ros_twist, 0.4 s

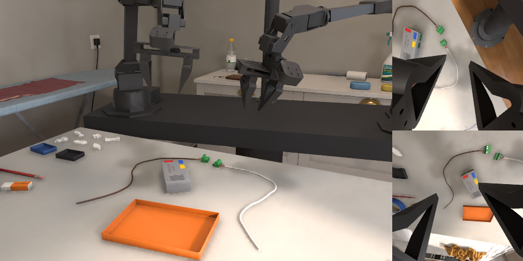R 428 -186 1004, 6 -9 -99, -21 97 -10, 66. L 364 20 957, -5 -30 -95, -55 81 -22, 38. Camera 1199 126 1172, -91 -28 -32, -29 96 -1

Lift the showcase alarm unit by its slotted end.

right_twist: {linear: {x: 0.131, y: 0.085, z: -0.162}, angular: {x: -0.02, y: 0.03, z: 0.46}}
right_gripper: {position: 0.066}
left_twist: {linear: {x: 0.041, y: -0.094, z: -0.106}, angular: {x: -0.50, y: 0.52, z: 1.14}}
left_gripper: {position: 0.038}
